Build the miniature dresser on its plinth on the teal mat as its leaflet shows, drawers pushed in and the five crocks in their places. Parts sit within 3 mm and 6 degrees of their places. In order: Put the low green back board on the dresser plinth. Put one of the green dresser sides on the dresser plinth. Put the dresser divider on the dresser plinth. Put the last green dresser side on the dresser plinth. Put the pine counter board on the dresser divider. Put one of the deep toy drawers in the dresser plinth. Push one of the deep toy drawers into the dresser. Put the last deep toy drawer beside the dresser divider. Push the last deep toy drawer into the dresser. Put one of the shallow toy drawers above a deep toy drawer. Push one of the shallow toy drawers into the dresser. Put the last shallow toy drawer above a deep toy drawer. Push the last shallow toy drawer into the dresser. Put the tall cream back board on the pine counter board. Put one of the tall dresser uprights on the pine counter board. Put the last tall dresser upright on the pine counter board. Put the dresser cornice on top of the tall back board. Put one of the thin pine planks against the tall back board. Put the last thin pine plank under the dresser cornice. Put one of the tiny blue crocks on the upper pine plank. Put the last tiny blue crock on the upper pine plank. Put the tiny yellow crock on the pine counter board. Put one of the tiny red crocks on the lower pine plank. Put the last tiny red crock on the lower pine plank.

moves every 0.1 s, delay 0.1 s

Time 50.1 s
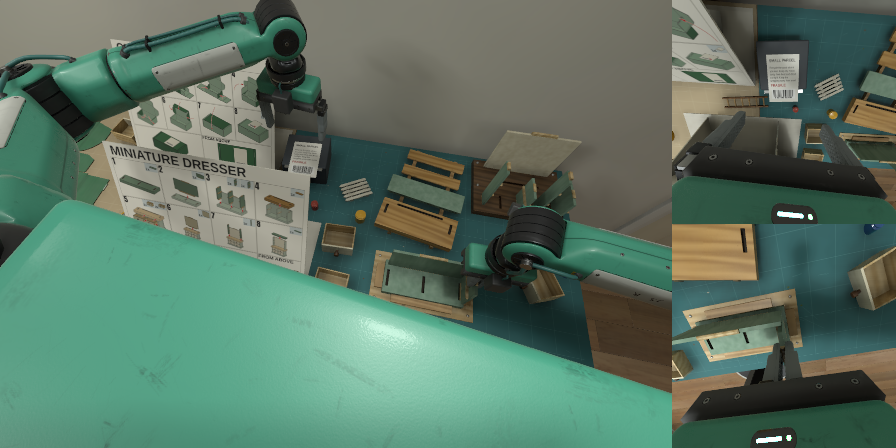C563 R567657298500600499598500480005e646582253 L475626374500600500595500468110e388580339

R500502500
R500503499
R500504499
R500504499
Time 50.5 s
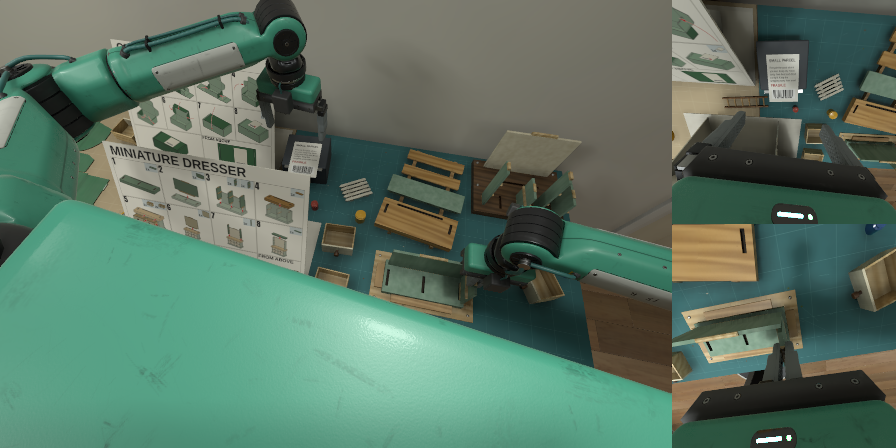C563 R567658298500600499598500480005e646583253 L475626374500600500595500468110e388580339

R500505499
R500507498
R500505498
hold
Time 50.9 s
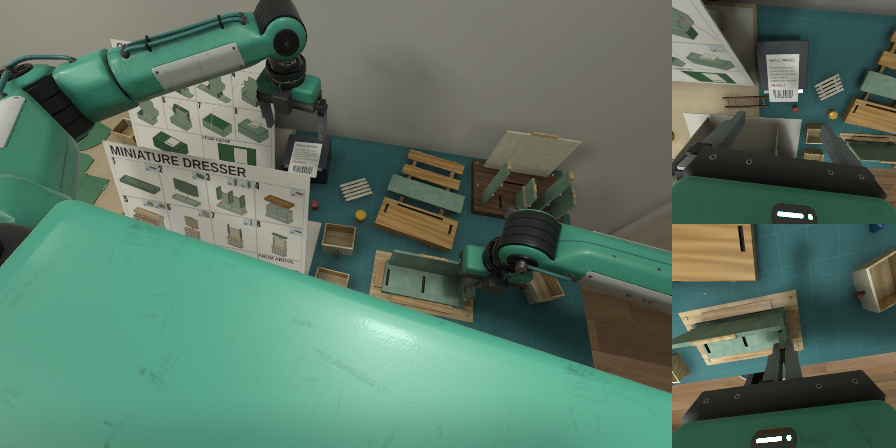C563 R567660298500600500598500480005e646584253 L475626374500600500595500468110e388580339

R500502499
hold
hold
R500499499
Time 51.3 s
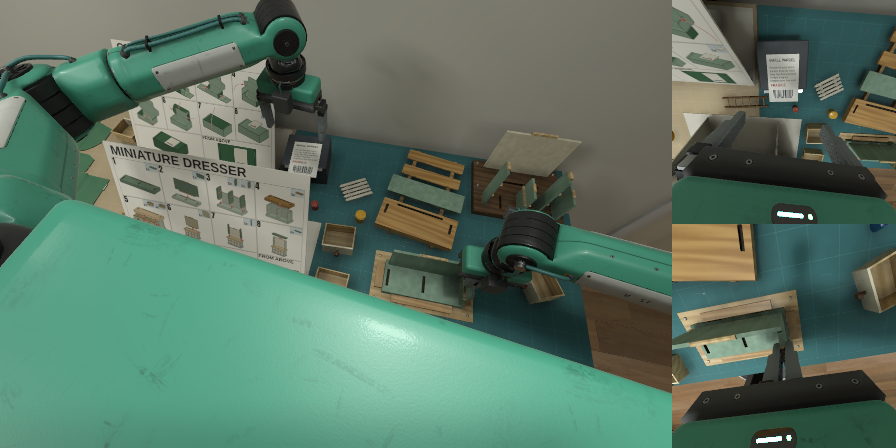C563 R567660298500600499598500480005e646584253 L475626374500600500595500468110e388580339

hold
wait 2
R500500499500500500521
hold
hold
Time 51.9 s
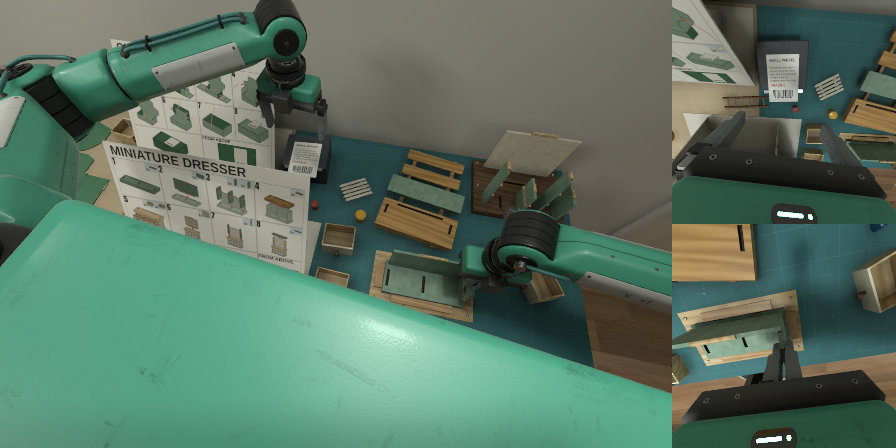C563 R567660298500600499598500480026e646584253 L475626374500600500595500468110e388580340

hold
R500498499
R499489499
R500477499
R504473504
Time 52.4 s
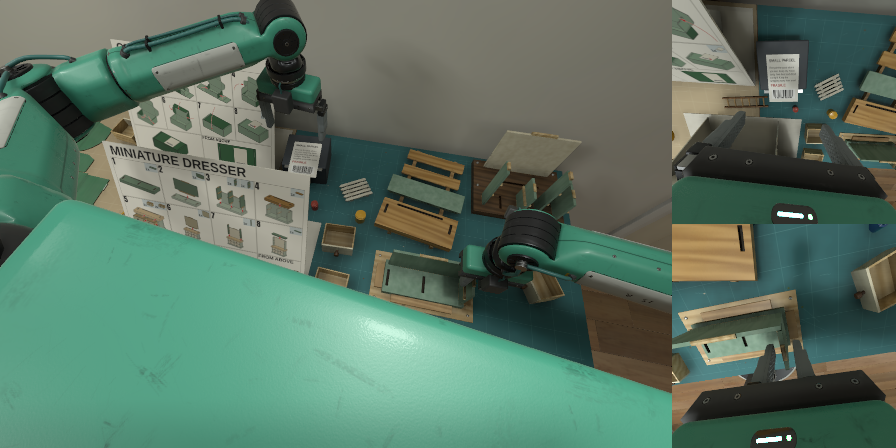C563 R567657298500600499598500480026e646582253 L475626374500600500595500468110e388580339

R510474512
R521482524
R531490536
R537495543
